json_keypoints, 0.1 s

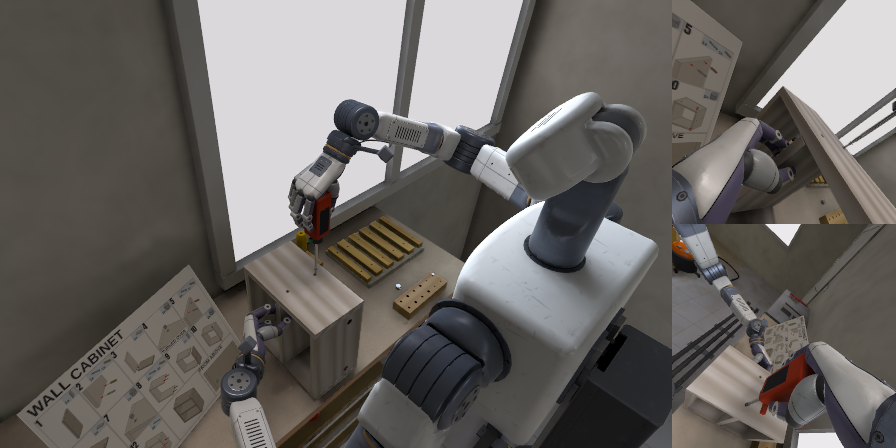R 480 50 424, 0 6 -100, 0 100 6, 36, tips 14 18 124, 21 69 126, 4 70 125, -13 62 122, -28 63 109. L 486 140 191, 0 -99 -17, -100 1 -1, 10, tips 15 -33 124, 24 -58 126, 6 -58 125, -10 -43 56, -22 -42 51. Base. Camera -71 545 1031, 54 -55 -64, -69 -73 4
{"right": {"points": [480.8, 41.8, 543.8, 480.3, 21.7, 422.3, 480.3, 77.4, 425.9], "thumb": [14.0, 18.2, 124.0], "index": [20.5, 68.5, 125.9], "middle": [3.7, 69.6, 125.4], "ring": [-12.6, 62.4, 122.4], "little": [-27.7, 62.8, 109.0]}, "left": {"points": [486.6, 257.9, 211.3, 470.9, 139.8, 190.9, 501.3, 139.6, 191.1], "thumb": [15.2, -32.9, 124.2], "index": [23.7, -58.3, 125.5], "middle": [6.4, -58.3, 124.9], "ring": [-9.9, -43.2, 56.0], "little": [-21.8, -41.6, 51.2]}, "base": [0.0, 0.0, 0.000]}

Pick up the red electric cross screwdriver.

{"right": {"points": [484.6, 43.2, 538.8, 483.5, 29.7, 417.8, 483.5, 70.5, 420.2], "thumb": [16.3, 51.9, 114.2], "index": [19.9, 43.2, 116.6], "middle": [4.3, 53.1, 118.8], "ring": [-12.4, 61.9, 122.3]}, "left": {"points": [486.9, 257.5, 205.3, 476.0, 139.5, 184.3, 496.0, 139.3, 184.3], "thumb": [9.4, -55.1, 115.8], "index": [21.5, -46.0, 121.0], "middle": [5.7, -46.0, 119.2], "ring": [-10.0, -43.4, 55.9], "little": [-21.1, -40.8, 51.8]}, "base": [0.0, 0.1, 0.000]}
